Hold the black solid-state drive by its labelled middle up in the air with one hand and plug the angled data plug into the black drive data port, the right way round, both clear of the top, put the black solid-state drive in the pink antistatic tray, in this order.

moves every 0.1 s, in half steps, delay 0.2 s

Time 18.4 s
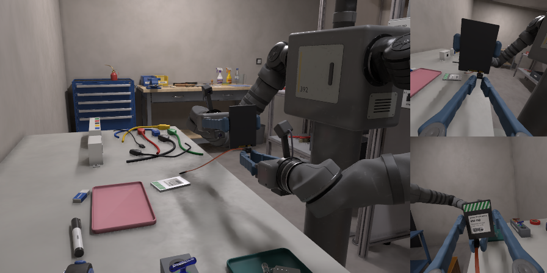C514 R522537431538485409408500462068e526577563 L526558432464509593593500536012e626525351

L500484502
L500482502
L500480502
L500478502
L500478502
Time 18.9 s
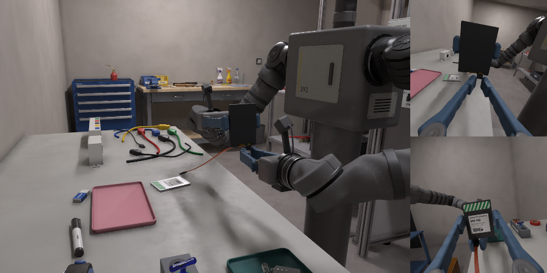C514 R522536431538484409408500462068e525577563 L526556432464510593593500536012e626524350

hold
hold
L500490502502500502500
hold
hold
L498490502
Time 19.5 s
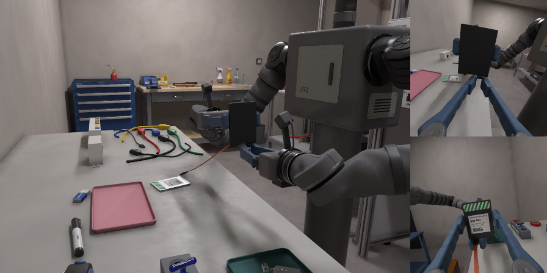C514 R522535431538484409408500462068e525577563 L526554432464510593593500536012e627523350

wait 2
L500498502
L500504502
L500512502
L500514500
L500512500
hold
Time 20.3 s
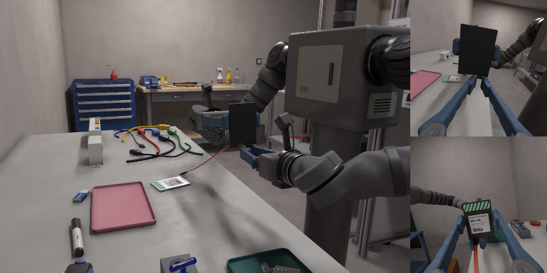C514 R522536431538484409408500462068e525577563 L526555432464509593593501536012e626524350

L500506500
hold
hold
hold
L500502500500500500522
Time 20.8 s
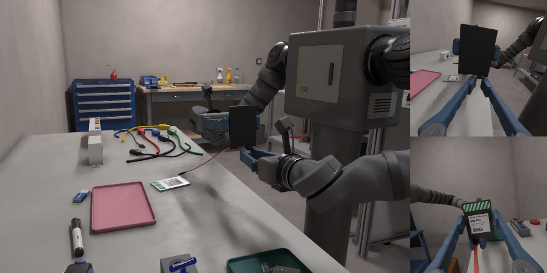C514 R522537431538485409408500462068e526577563 L526556432464509593593501536012e626525351

hold
hold
hold
hold
hold
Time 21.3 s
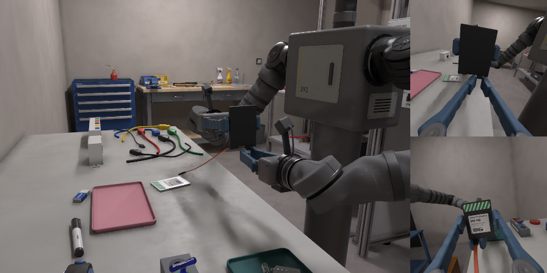C514 R522538431538485409408500462068e526577563 L526556432464509593593501536012e626525351

L503500496
L509500479e508486497
L517502456500500500540
L526502431500500500540
R500498500502500498500 L533504414500500500540
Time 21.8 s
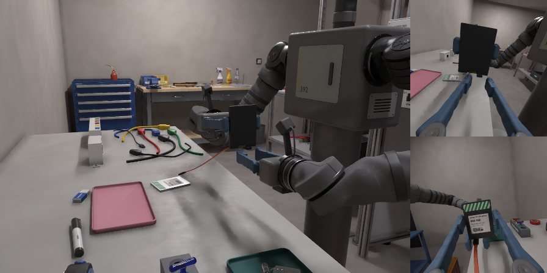C514 R522537431538485409408500462068e526577563 L527557431464509593593501536039e627524351

R494484499513502496500e473482504 L539502403500500500540
R486466498527504492500e440456509 L540500397500500500535
R474448498542506488500 L537500400
R460438498553510484500 L536500408
R442434497562516479500 L530500423
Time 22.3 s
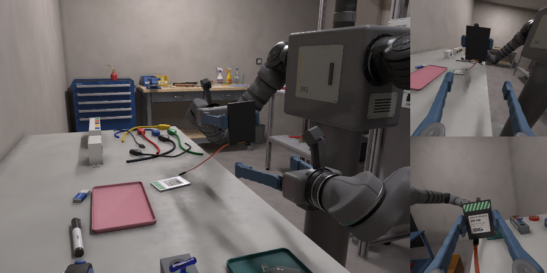C514 R521534431537493407407507463068e522575564 L534557411463509593593501537124e634519350

R426436495566522477500 L525498439
R408448492568528476500 L516498462
R398462491570532476500
R392476490568536478500
R390488490568540480500
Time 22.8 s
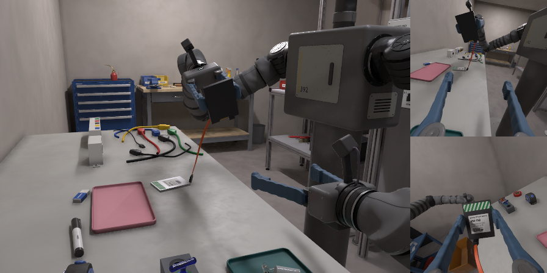C514 R507522429526531408407534485068e497549561 L540557397463509593593501537124e638516350

R388502490565544483500
R388512490563546485500
R390522490561550487500
R393530488558552490500
R395538486557554494500
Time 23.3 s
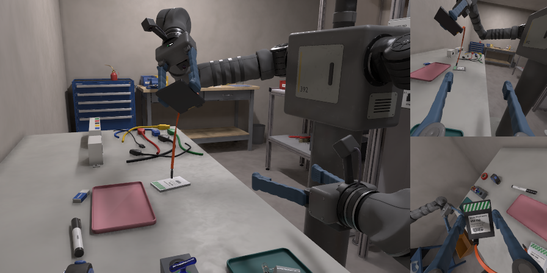C514 R483521427509569428416544531068e484518549 L540557397464509593593501536124e638516350

R399546487557556498500
R403552488554558502500
R409558489550558505500
R421558488544554506500
R435558488537548510500
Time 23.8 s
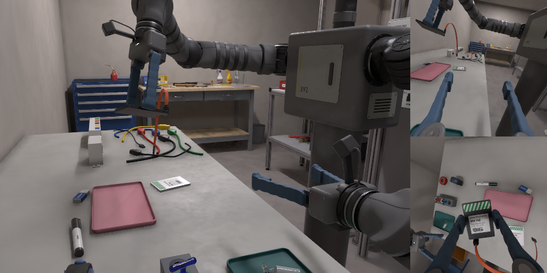C514 R461530424490592462440525576068e485496529 L540557397464509593593501536124e638516350

R451552491529536510500
R465550491521526509500
R479536493513514506500
R491524495
R498512498
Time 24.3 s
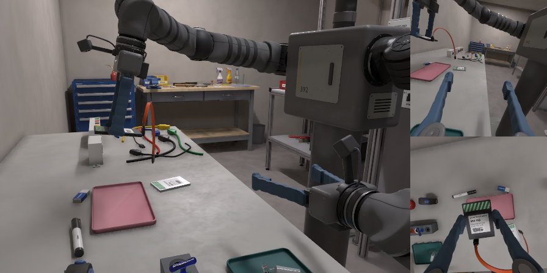C514 R449540423478597489464503593068e494489507 L540557397464509593593501536124e638516350

hold
hold
hold
hold
hold
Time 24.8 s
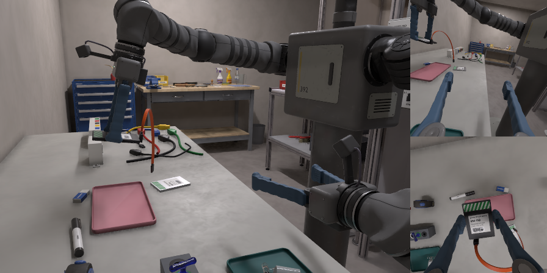C514 R448543422477597492467500594068e496490503 L540557397464509593593501537124e638516350

hold
hold
hold
hold
hold
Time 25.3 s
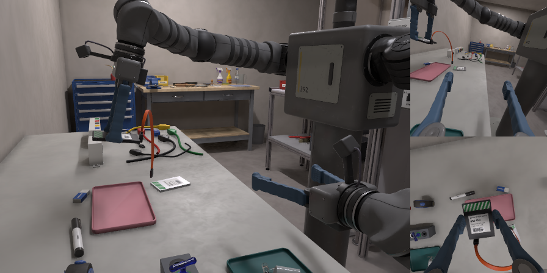C514 R448543422477597492467500594068e496491503 L540557397464509593593501537124e638516350

hold
hold
hold
hold
hold
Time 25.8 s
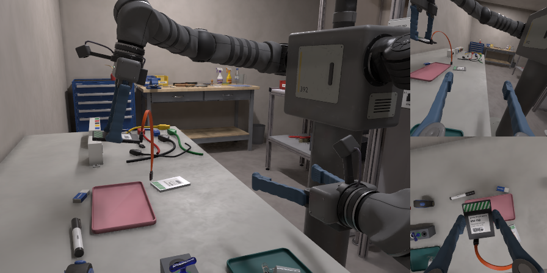C514 R448543422477597492467500594068e496491504 L540557397464509593593501537124e638516350

hold
hold
hold
hold
hold
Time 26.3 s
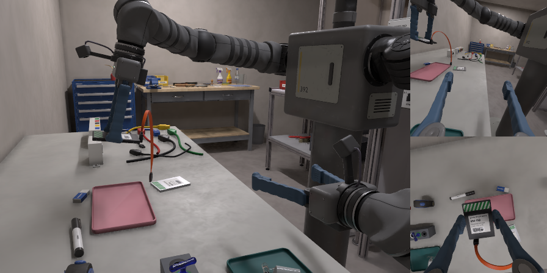C514 R448543422477597492467500594068e496491504 L540557397464509593593501537124e638516350

hold
hold
R500524500
R500548500
R500580500e493554505
R498598500
